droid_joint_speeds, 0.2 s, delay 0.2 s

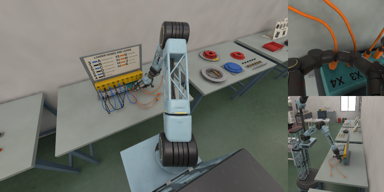R joints 25 51 4 100 45 33 -153, 749 -141 57, 22 38 -90, -8 92 37, 0, tips 0 -13 161, 30 95 176, 0 9 162, -30 94 177. Torso joints 620. Base. Camera 9 172 915, 57 -25 -78, -41 -91 0

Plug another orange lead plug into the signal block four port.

[-0.22, 0.05, -0.24, -0.21, -0.27, 0.32, 0.38, 1.00, 0.000, 0.000, 0.000, 0.000, 0.000, 0.000, 0.000, 0.000, 0.000, 0.000, 0.000, 0.000, 0.001, 0.000, 0.000, 0.00]
